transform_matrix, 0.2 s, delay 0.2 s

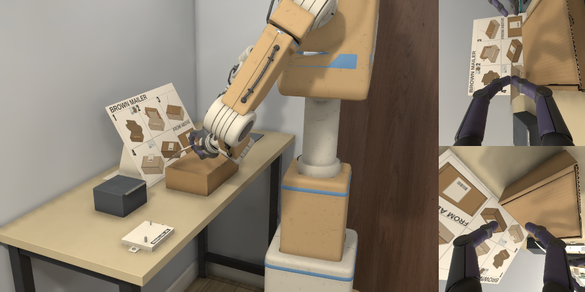R 417 -218 146, 47 24 -85, -68 71 -17, 48, tips 0 -33 146, 0 32 147. L 395 -4 162, 69 -65 -34, -41 4 -91, 0, tips 0 5 145, 0 -7 146. Base. Camera -135 1331 666, 30 -89 -33, -95 -31 0
right matrix: -0.562 -0.681 0.469 0.417 -0.659 0.712 0.242 -0.218 -0.499 -0.173 -0.849 0.146; gripper: 0.048; thumb: 0.000 -0.033 0.146; index: 0.000 0.032 0.147
left matrix: -0.603 -0.408 0.685 0.395 -0.762 0.040 -0.646 -0.004 0.236 -0.912 -0.335 0.162; gripper: 0.000; thumb: 0.000 0.005 0.145; index: 0.000 -0.007 0.146
base: 0.000 0.000 0.000

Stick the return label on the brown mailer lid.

right matrix: -0.563 -0.681 0.469 0.417 -0.660 0.712 0.242 -0.219 -0.498 -0.173 -0.850 0.146
left matrix: -0.576 -0.462 0.674 0.362 -0.779 0.059 -0.624 -0.102 0.249 -0.885 -0.394 0.153; thumb: 0.000 -0.010 0.137; index: 0.000 0.019 0.131
